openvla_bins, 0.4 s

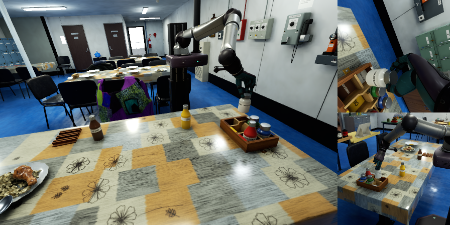R 416 -96 812, 25 96 14, 83 -29 47, 35, tips 15 19 124, 24 69 125, 6 69 125, -10 43 56, -22 42 51. Base. Camera 1256, -6 -89 -44

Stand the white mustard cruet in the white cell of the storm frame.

132 138 132 128 128 127 55 128 128 128 128 128 128 128 128 128 128 128 128 128 128 128 128 128 128
